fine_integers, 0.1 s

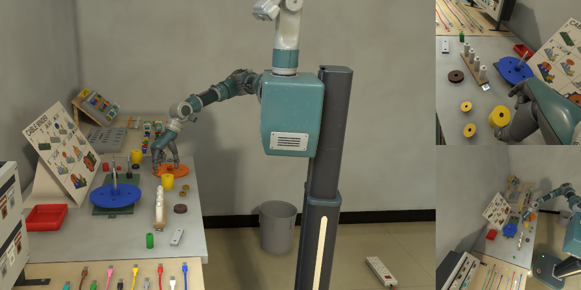R 438 -157 901, -17 18 -97, 72 70 1, 46, tips 15 5 124, 15 89 125, 6 43 74, -10 40 66, -22 39 60. Base. Camera 134 1171 1456, 8 -94 -32, -99 -10 3
43775,-15677,90089,-11292,-26831,-1516,4631,1458,471,12419,1511,8870,12538,644,4333,7372,-957,4026,6582,-2162,3943,5955,0,0,0

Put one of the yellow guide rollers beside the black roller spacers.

43847,-15717,89557,-11276,-26851,-1496,4642,1455,482,12421,1517,8862,12535,645,4334,7382,-960,4025,6589,-2128,3950,5895,-7,-25,3
